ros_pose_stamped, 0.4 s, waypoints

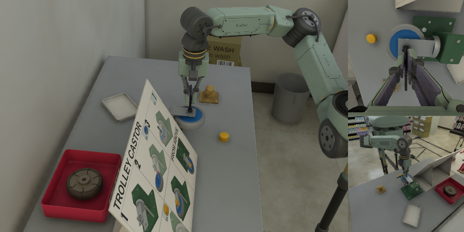R 660 -115 962, 0 1 -100, 99 10 0, 5. Base. Camera 582 824 1653, 10 -77 -63, -99 -16 3
pose: {position: {x: 0.6599, y: -0.1153, z: 0.9615}, orientation: {x: -0.670, y: -0.742, z: -0.003, w: 0.002}}
gripper: {position: 0.0051}
base: {forward: 0.0000, left: 0.0000, turn_left: 0.000}

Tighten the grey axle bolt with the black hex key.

pose: {position: {x: 0.6457, y: -0.1098, z: 0.9604}, orientation: {x: -0.938, y: -0.346, z: 0.000, w: 0.003}}
gripper: {position: 0.0000}
